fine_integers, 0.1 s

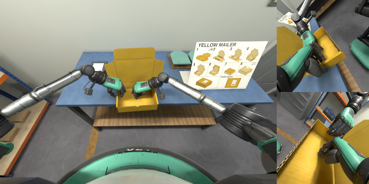R 446 4 16, 5 23 -97, -3 97 23, 0, tips 14 52 118, 25 48 124, 3 48 123, -12 51 121, -27 53 110. L 423 118 67, 0 -1 -100, -6 100 -1, 22, tips 15 -25 124, 20 -62 124, 3 -62 124, -13 -59 121, -27 -60 109. Base. Head -1 52. Camera 96 -1 565, 58 -1 -82, -1 -100 0
44558,404,1567,-446,30676,3561,0,1405,5228,11823,2521,4797,12387,268,4793,12263,-1221,5109,12135,-2736,5314,10952,42295,11785,6736,-888,31366,-119,2228,1531,-2472,12388,2005,-6219,12433,336,-6181,12416,-1260,-5930,12093,-2693,-5976,10898,0,0,0,-105,9026

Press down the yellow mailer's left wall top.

44333,85,-47,-485,30713,3302,0,762,4512,12090,2852,5276,12583,268,5193,12463,-1210,5087,12128,-2738,5364,10948,43111,12608,9409,-1027,31369,-803,2615,1530,-2558,12469,2105,-6719,12533,436,-6681,12516,-1260,-6830,12193,-2693,-6776,10898,-23,2,-3,-106,9024
